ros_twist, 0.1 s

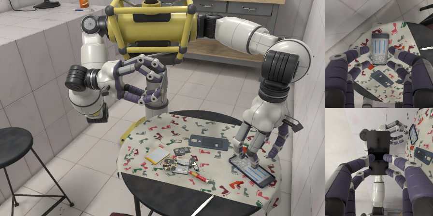R 706 54 290, 18 98 3, 0 3 -100, 26, tips 29 -25 235, 29 27 235, -29 38 235, -29 -40 235. L 884 406 90, -1 -1 -100, 56 -83 0, 65, tips 29 45 234, 29 -45 235, -29 -45 234, -29 45 235. Camera 1579 92 733, -84 -3 -54, -2 100 -2

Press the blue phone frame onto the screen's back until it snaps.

right_twist: {linear: {x: 0.000, y: -0.001, z: 0.000}, angular: {x: 0.00, y: 0.00, z: 0.00}}
right_gripper: {position: 0.026}
right_thumb: {thumb_x: 0.000, thumb_y: 0.000, thumb_z: 0.000}
right_index: {index_x: 0.000, index_y: 0.000, index_z: 0.000}
right_middle: {middle_x: 0.000, middle_y: 0.000, middle_z: 0.000}
right_ring: {ring_x: 0.000, ring_y: 0.000, ring_z: 0.000}
left_twist: {linear: {x: 0.004, y: 0.002, z: -0.024}, angular: {x: 0.00, y: 0.00, z: 0.00}}
left_gripper: {position: 0.065}
left_thumb: {thumb_x: 0.000, thumb_y: 0.000, thumb_z: 0.000}
left_index: {index_x: 0.000, index_y: 0.000, index_z: 0.000}
left_middle: {middle_x: 0.000, middle_y: 0.000, middle_z: 0.000}
left_ring: {ring_x: 0.000, ring_y: 0.000, ring_z: 0.000}
